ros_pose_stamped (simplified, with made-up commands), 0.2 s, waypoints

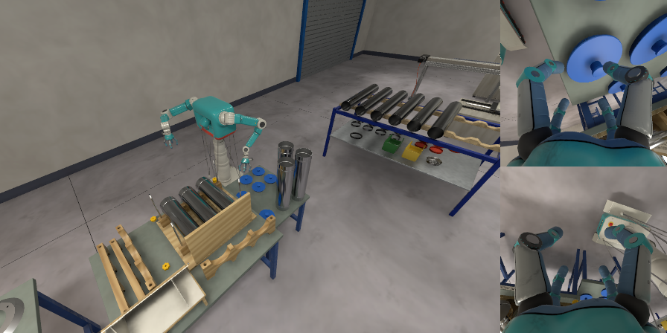R 451 -138 345, 0 0 -100, -87 49 0, 79, tips 0 -46 123, 47 0 123, 0 46 123, -47 0 123. L 5 430 87, 39 30 -87, -66 75 -3, 75, tips 0 44 123, 44 0 123, 0 -44 123, -44 0 123. Base. Camera 987 1697 1464, -49 -59 -64, -74 67 -4
right_pose: {position: {x: 0.4514, y: -0.1375, z: 0.3454}, orientation: {x: -0.506, y: 0.863, z: 0.000, w: 0.001}}
right_gripper: {position: 0.0793}
right_thumb: {thumb_x: 0.0000, thumb_y: -0.0465, thumb_z: 0.1231}
right_index: {index_x: 0.0467, index_y: 0.0000, index_z: 0.1227}
right_middle: {middle_x: 0.0000, middle_y: 0.0462, middle_z: 0.1230}
right_ring: {ring_x: -0.0465, ring_y: 0.0000, ring_z: 0.1231}
left_pose: {position: {x: 0.0050, y: 0.4298, z: 0.0873}, orientation: {x: -0.343, y: 0.904, z: 0.075, w: 0.242}}
left_gripper: {position: 0.0750}
left_thumb: {thumb_x: 0.0000, thumb_y: 0.0443, thumb_z: 0.1226}
left_index: {index_x: 0.0443, index_y: 0.0000, index_z: 0.1228}
left_middle: {middle_x: 0.0000, middle_y: -0.0441, middle_z: 0.1230}
left_ring: {ring_x: -0.0439, ring_y: 0.0000, ring_z: 0.1228}
base: {forward: 0.0000, left: 0.0000, turn_left: 0.000}

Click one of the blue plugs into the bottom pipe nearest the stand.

right_pose: {position: {x: 0.4517, y: -0.1374, z: 0.3454}, orientation: {x: -0.506, y: 0.863, z: 0.000, w: 0.001}}
right_gripper: {position: 0.0795}
right_thumb: {thumb_x: 0.0000, thumb_y: -0.0467, thumb_z: 0.1231}
right_index: {index_x: 0.0470, index_y: 0.0000, index_z: 0.1227}
right_middle: {middle_x: 0.0000, middle_y: 0.0463, middle_z: 0.1230}
right_ring: {ring_x: -0.0468, ring_y: 0.0000, ring_z: 0.1231}
left_pose: {position: {x: -0.0332, y: 0.4444, z: 0.0760}, orientation: {x: -0.357, y: 0.918, z: 0.042, w: 0.167}}
left_gripper: {position: 0.0748}
left_thumb: {thumb_x: 0.0000, thumb_y: 0.0443, thumb_z: 0.1225}
left_index: {index_x: 0.0446, index_y: 0.0000, index_z: 0.1228}
left_middle: {middle_x: 0.0000, middle_y: -0.0446, middle_z: 0.1229}
left_ring: {ring_x: -0.0441, ring_y: 0.0000, ring_z: 0.1227}
base: {forward: -0.0001, left: 0.0000, turn_left: 0.000}
